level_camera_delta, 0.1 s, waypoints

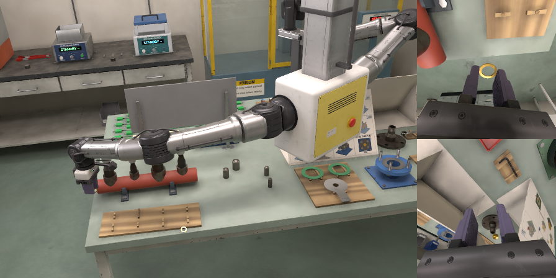R 514 735 1839, 0 100 0, 35 0 94, 34. L -500 914 1263, 0 100 1, -15 1 -99, 26. Base. Camera 1045, -3 50 87, 100 6 0

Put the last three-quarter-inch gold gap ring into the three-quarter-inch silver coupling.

R500499500500499500500 L513426562500525500497 B500500500
